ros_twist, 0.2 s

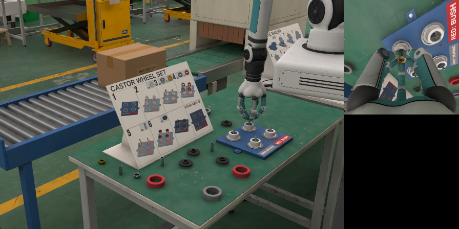R 337 -265 75, 0 0 -100, 14 99 0, 19, tips 0 -17 147, 17 -5 146, 11 15 147, -10 14 147, -17 -5 147. Base. Camera -46 1240 722, 40 -83 -39, -90 -44 1

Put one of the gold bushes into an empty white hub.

twist: {linear: {x: 0.002, y: 0.000, z: -0.060}, angular: {x: 0.00, y: 0.00, z: 0.00}}
gripper: {position: 0.004}
thumb: {thumb_x: 0.000, thumb_y: -0.005, thumb_z: 0.003}
index: {index_x: 0.015, index_y: -0.007, index_z: 0.007}
middle: {middle_x: 0.003, middle_y: 0.007, middle_z: 0.005}
ring: {ring_x: -0.009, ring_y: 0.013, ring_z: 0.006}
little: {little_x: -0.011, little_y: -0.004, little_z: 0.005}
cmd_vel: {linear: {x: 0.000, y: 0.000}, angular: {z: 0.00}}
